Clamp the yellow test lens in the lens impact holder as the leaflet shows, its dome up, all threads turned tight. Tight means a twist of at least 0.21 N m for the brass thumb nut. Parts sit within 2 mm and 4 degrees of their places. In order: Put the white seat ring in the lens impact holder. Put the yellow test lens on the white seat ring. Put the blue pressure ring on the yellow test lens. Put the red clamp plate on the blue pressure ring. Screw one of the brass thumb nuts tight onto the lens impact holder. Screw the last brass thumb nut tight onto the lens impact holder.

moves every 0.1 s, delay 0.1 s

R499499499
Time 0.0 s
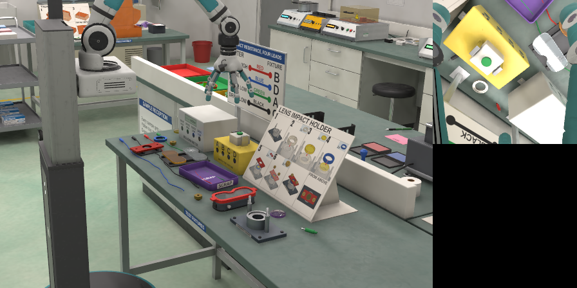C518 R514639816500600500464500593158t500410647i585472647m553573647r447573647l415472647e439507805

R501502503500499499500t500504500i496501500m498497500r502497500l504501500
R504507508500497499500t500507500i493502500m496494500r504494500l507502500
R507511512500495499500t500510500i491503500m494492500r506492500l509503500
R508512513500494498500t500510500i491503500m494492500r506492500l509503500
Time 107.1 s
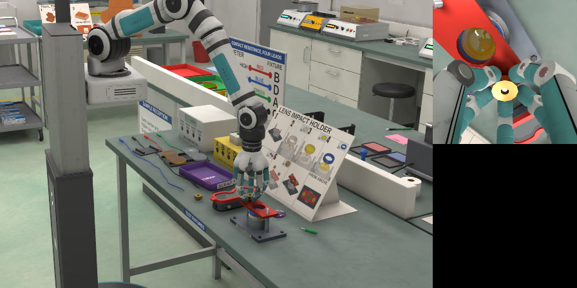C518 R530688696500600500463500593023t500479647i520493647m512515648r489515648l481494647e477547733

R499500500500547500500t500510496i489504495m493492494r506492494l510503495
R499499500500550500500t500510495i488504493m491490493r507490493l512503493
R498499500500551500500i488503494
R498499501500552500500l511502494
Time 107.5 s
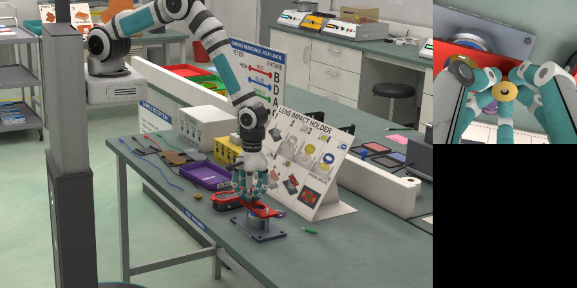C518 R530689696500600500534500594021t500481646i519495646m511515647r490515646l482495646e477547733

R498499501500552500500t500508496i489502494
R498499501500551500500
R498499501500551500500
R498499501500552500500
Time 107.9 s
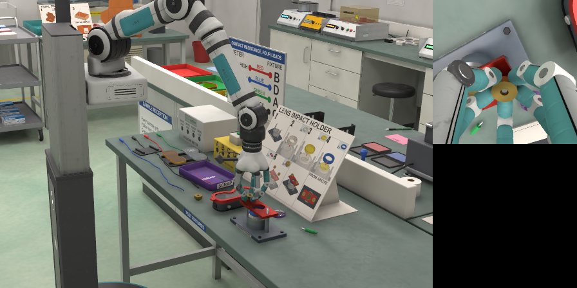C518 R530689696500600500590500544021t500481646i518495646m511515646r489515646l481495646e477547733

R498499501500552500500
R498499501500551500500i489501495l512501494
R498499501500551499500
R498499501500552499500
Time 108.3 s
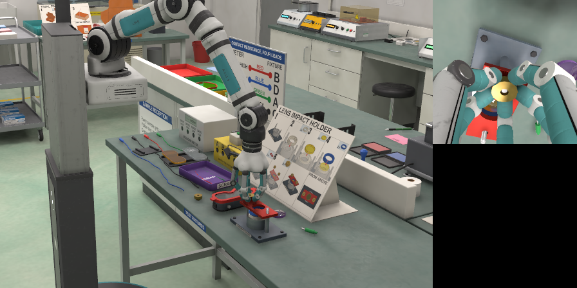C518 R530689696500600500595500468021t500481646i518494646m511515646r489515646l481495646e477547733

R498499501501552500500
R498499501501551500500
R498499502500551500500
R498499502500551500500i489501495m491491494
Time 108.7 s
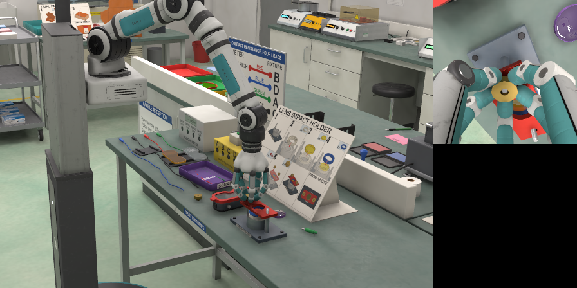C518 R530689695500600500546500411021t500481646i518494646m511515646r490515646l481495646e477547732

R499499502500551500500
R499499502500552500500
R499499502500552500500
R499499502500551500500
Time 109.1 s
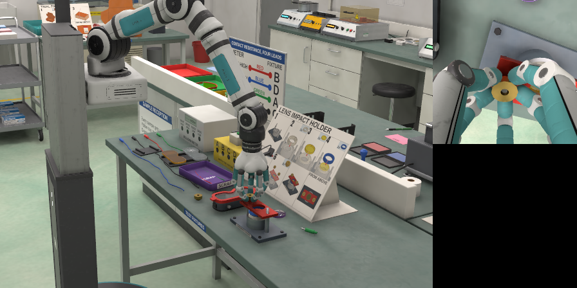C518 R530689695500600500471500404021t500481646i519494646m511515647r490515646l481495646e477547732

R499499501500551499500
R499499501500552499500
R499498502500552500500
R499498501501551500500
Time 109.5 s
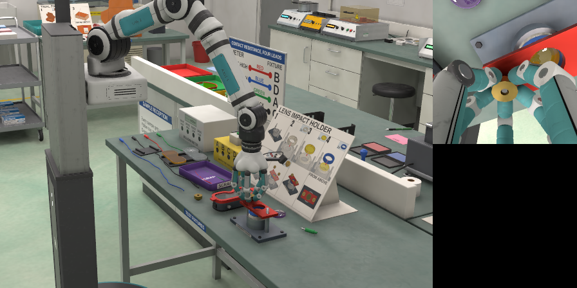C518 R530689696500600500412500452021t500481646i519494646m511515647r490515646l482495646e477547733

R499499501500551500500i488500494m490492493l512500494
R499498501500551500500
R500498501500551499500
R500498501500536499500
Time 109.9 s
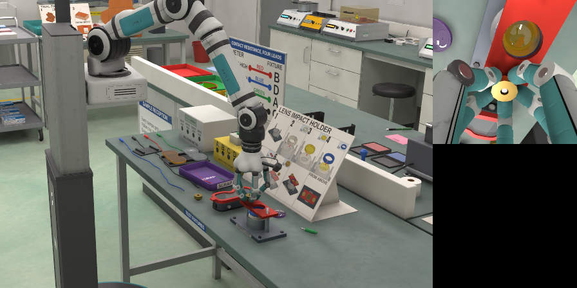C518 R530689696500600500404500526021t500481646i518494646m511515646r490514646l482494646e477547732

R500498501500516500500
hold
hold
R499498501500499500500t500508496i490500495m492493495r507492495l511501495
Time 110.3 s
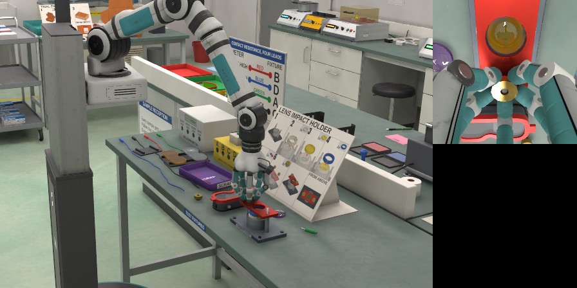C518 R530689696500600500408500540021t500481646i519494646m511515646r490514646l482494646e477547732

R499498501500497500500t500504499i495500498m496497498r503496498l505500498
R500498501500493500500t500499500i499500500m500501500r500501500l499500500
R500498501500487500500i501500500
R499499501500477499500m500500499r500501500
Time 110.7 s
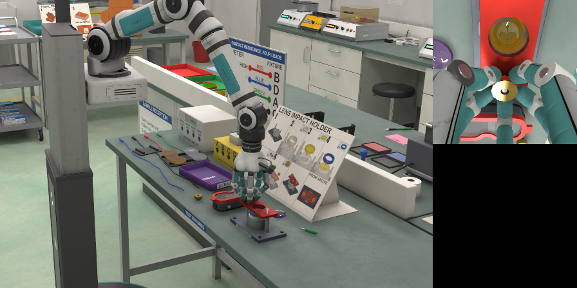C518 R530689696500600500405500530024t500479647i520495647m512516647r489516647l480494646e477547733

R499499500500466499500t500499499i500498499m500500499r500500499l499500499
R499499500500457500500t500498500i500498500m501501500r499501500l498499500
R499499500500452500500t500497500i502498499m502502500r499502499l497499500
R499499501500449500500i502499500m502502500l498499501
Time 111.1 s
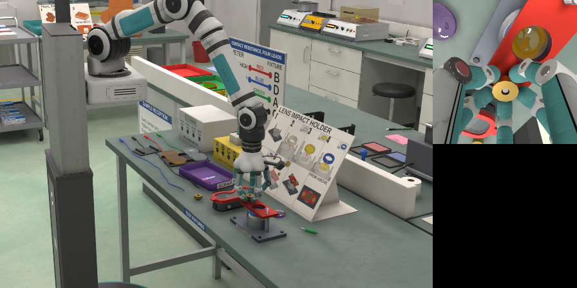C518 R530689696500600500404500470028t500477647i521493646m513518647r488517646l479493646e477547732

R499499501499448500500t500499500i501500500m502501499l499500500
R499499501499449500500i501500500m501501500r499502500
R499498500500449500500
R499498500500448500500l499499500
